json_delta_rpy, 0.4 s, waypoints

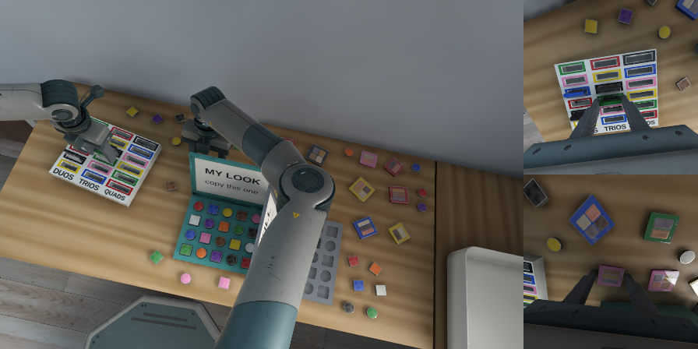R 640 -108 14, -22 3 -97, -16 -99 0, 68. L 613 183 60, -1 0 -100, -23 -97 0, 51. Camera 251 -254 978, 38 -2 -93, 14 -99 7

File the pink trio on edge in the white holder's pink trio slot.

{"right": {"position": {"x": 0.0, "y": 0.5, "z": -0.9}, "grip": 0.34}, "left": {"position": {"x": -0.1, "y": 0.3, "z": -2.4}, "rotation": {"roll": 0.0, "pitch": 0.0, "yaw": 0.1}, "grip": 0.52}}
